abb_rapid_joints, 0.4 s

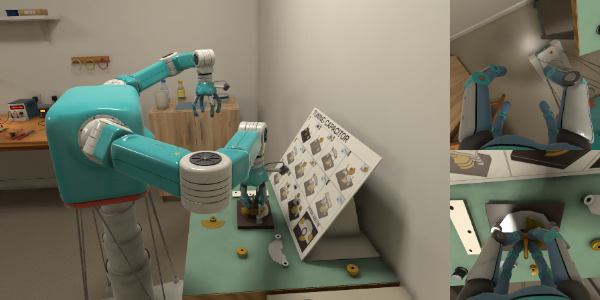R joints 62 74 -58 117 -93 89 30, 408 -319 894, 0 -2 -100, -90 -44 1, 12, tips 0 -12 123, 14 0 123, 0 13 123, -12 0 122. L joints 97 57 -66 111 -72 97 -3, 400 161 1049, 0 0 -100, 17 -98 0, 80, tips 0 46 123, 47 0 124, 0 -47 124, -47 0 124. Torso joints 397. Base. Camera 123 -1006 1376, 26 88 -39, 95 -30 -3
T_ROB_R: MoveAbsJ [61.9,73.9,-57.7,117.4,-92.9,89.3,30.0], vmax, fine, tool0;
T_ROB_R: g_MoveTo 12.3;
T_ROB_R: Set_thumb [0.0,-12.3,122.7];
T_ROB_R: Set_index [14.4,0.0,122.8];
T_ROB_R: Set_middle [0.0,13.4,123.0];
T_ROB_R: Set_ring [-12.0,0.0,122.2];
T_ROB_L: MoveAbsJ [97.0,56.7,-65.8,110.9,-71.9,96.9,-3.1], vmax, fine, tool0;
T_ROB_L: g_MoveTo 79.6;
T_ROB_L: Set_thumb [0.0,46.5,123.3];
T_ROB_L: Set_index [46.6,0.0,123.6];
T_ROB_L: Set_middle [0.0,-46.6,123.6];
T_ROB_L: Set_ring [-46.6,0.0,123.6];
Set_torso [397.5];
Set_base [0.0,0.0,0.0];

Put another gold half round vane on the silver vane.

T_ROB_R: MoveAbsJ [61.5,73.6,-58.0,117.1,-93.5,88.9,29.9], vmax, fine, tool0;
T_ROB_R: g_MoveTo 0.0;
T_ROB_R: Set_thumb [0.0,-2.3,117.6];
T_ROB_R: Set_index [-0.7,-1.0,115.3];
T_ROB_R: Set_middle [1.0,-1.6,115.5];
T_ROB_R: Set_ring [-2.5,-1.0,117.2];
T_ROB_L: MoveAbsJ [97.0,56.6,-65.9,110.7,-72.0,96.9,-3.2], vmax, fine, tool0;
T_ROB_L: g_MoveTo 80.2;
T_ROB_L: Set_thumb [0.0,46.4,123.4];
T_ROB_L: Set_index [46.9,0.0,123.7];
T_ROB_L: Set_middle [0.0,-46.9,123.7];
T_ROB_L: Set_ring [-46.9,0.0,123.7];
Set_base [-0.1,0.0,0.0];
